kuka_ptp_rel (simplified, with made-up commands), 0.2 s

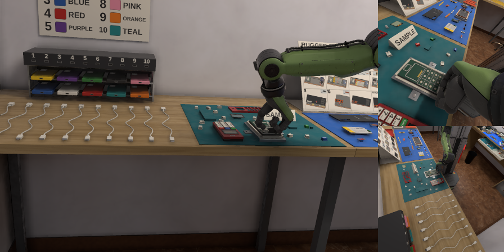R joints 3 16 79 -98 171, 363 -354 24, 35 -17 -92, -93 -21 -31, 4, tips 17 33 107, 18 59 108, 6 45 65, -10 42 58. Torso joints 864. Base. Camera 564 665 355, 3 -95 -31, -100 -5 7

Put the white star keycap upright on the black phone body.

PTP_REL {A1 -0.45, A2 -0.08, A3 0.57, A4 -0.12, A5 0.15}
GRIP(0.4)
